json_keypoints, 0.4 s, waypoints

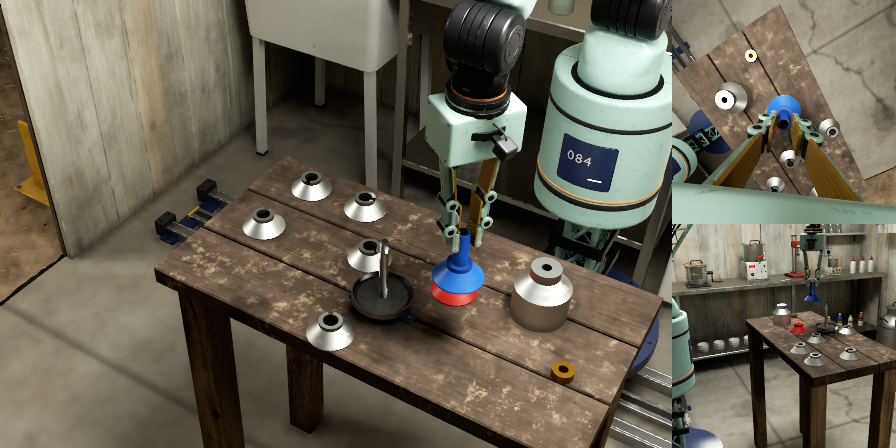R 785 -8 234, 0 1 -100, 80 -61 0, 25. Camera 1777 396 1124, -65 -42 -64, -54 84 0
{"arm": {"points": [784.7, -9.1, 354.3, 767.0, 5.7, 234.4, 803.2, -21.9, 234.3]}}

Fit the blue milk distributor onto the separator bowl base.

{"arm": {"points": [786.7, -52.8, 374.0, 782.1, -35.1, 254.0, 791.0, -70.9, 254.0]}}
